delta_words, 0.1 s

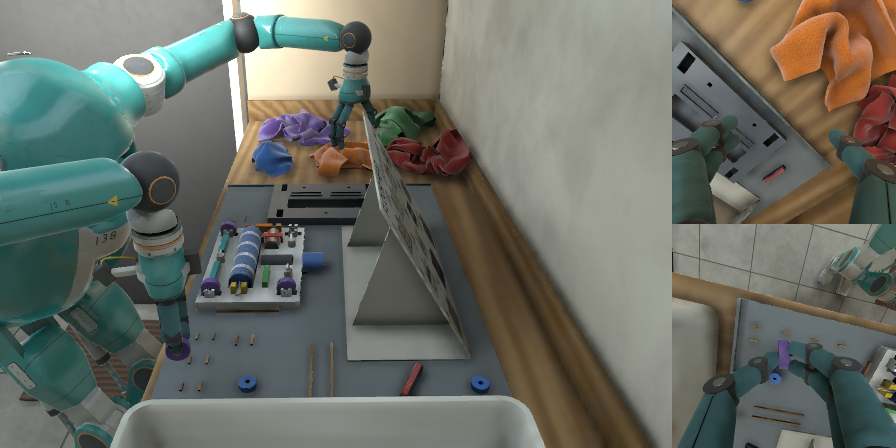R -221 503 582, -1 100 -1, -29 1 96, 7, tips 0 -13 145, 12 12 147, -12 11 147. L 46 471 1294, 0 100 0, 71 0 70, 99, tips 0 59 146, 12 -58 146, -12 -58 147. Base. Camera 606, 0 49 87, 100 0 0

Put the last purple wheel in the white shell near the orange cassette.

R right 0 tipaway 0 close 7t500508497i500493497m500493497 L right 0 tipaway 0 open 1t500500500i500500501m500500500 B506468557
